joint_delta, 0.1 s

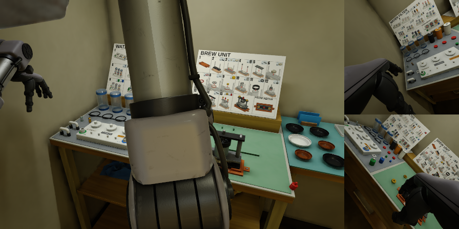R joints -32 9 114 1 -46 8, 297 -322 123, -1 -4 -100, 100 -3 -1, 46, tips 15 17 125, 23 78 126, 5 77 125, -11 40 66, -27 38 59. L joints -5 -12 117 -9 -74 -6, 436 224 236, 0 0 -100, -100 0 0, 96, tips 15 12 123, 26 -105 124, 5 -106 125, -16 -106 122, -40 -102 103. Torso joints 720. Base. Camera -274 -277 569, 88 2 -47, 3 -100 1

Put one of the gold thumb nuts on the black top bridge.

R587505446571474418495t500502500i500495500m500497500r500500500l500500499 L500501500501499501500 B500500500
